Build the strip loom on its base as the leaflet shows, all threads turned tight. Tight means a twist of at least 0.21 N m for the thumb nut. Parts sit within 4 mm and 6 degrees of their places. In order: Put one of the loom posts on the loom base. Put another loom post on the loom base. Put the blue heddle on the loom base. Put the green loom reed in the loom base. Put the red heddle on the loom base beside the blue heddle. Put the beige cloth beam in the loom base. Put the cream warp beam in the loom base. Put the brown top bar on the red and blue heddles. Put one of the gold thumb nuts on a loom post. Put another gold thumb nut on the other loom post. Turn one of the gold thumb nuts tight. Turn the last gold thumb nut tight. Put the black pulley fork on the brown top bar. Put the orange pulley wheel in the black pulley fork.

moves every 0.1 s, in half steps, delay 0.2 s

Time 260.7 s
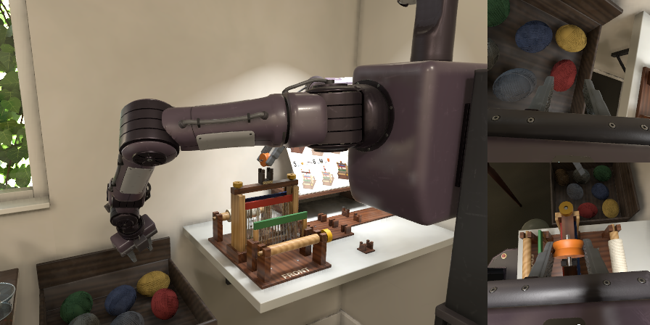C512 R515559520444577469450500587040e629498528 L425619488497581559572461557042e462519394

R503504497e492496499
R505510498
R505510498
R505510498
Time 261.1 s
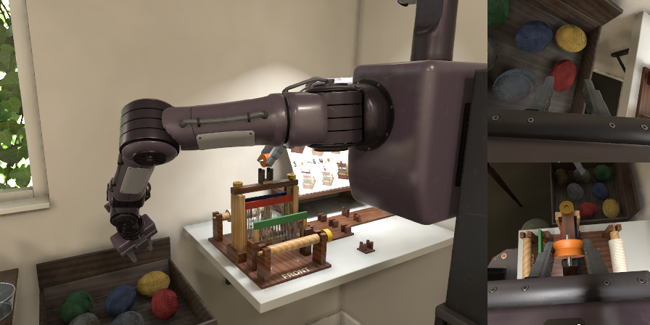C512 R515560520444577469450500587040e629498528 L425619488497581559572461557042e462519394

hold
hold
R503498499
hold
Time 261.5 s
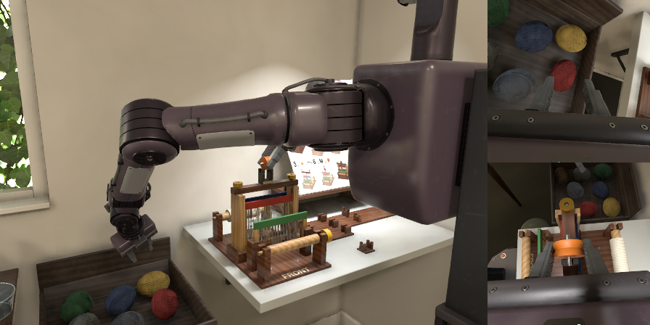C512 R515561520444577469450500587040e630498528 L425619488497581559572461557042e462519394

R503502499
R503518499
R503534499
R504530500
R504518500
R505508498
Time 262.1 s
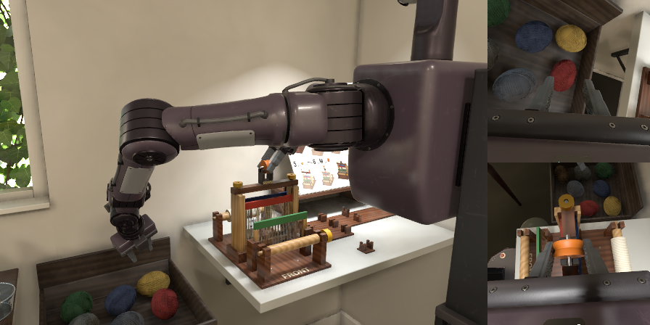C512 R515567520444577468450500587040e629501528 L425619488497581559572461557042e462519394

R503502497
hold
R503502499499500497500
hold
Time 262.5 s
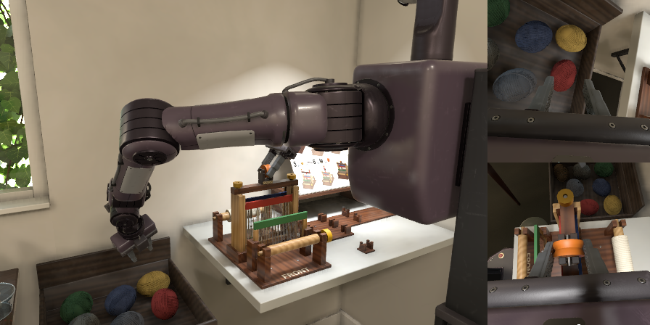C512 R515568520444577469450499587040e629502528 L425619488497580559572461557042e462519394

R503502499500500500500
hold
R503502499500500500516
hold
